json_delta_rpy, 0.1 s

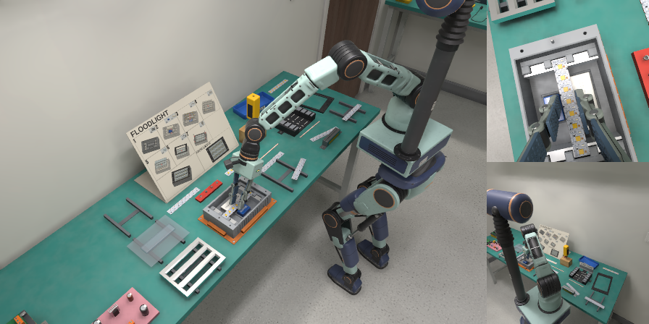R 226 649 55, -6 34 -94, 98 19 0, 26. Base. Camera -492 1201 1112, 56 -46 -69, -64 -77 -1

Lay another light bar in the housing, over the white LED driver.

{"arm": {"position": {"x": -0.1, "y": -0.1, "z": 5.9}, "grip": 0.27}}
